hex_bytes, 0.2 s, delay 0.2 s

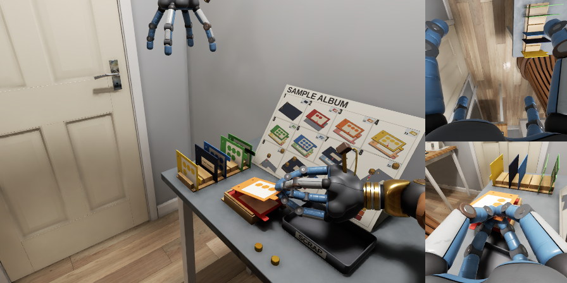R 177 407 543, -86 24 45, 45 76 46, 1, tips 0 -11 178, 10 -1 178, -1 10 178, -11 0 178. L -107 104 926, 0 100 0, 97 0 -23, 195, tips 0 110 179, 110 0 179, 0 -110 179, -110 0 179. Base. Camera 496, 0 45 89, 100 0 0

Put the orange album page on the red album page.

7FB814820800800800FFF800800800800800800800800800800800800800800800800800800000800800800800800800800800800800800800800800800
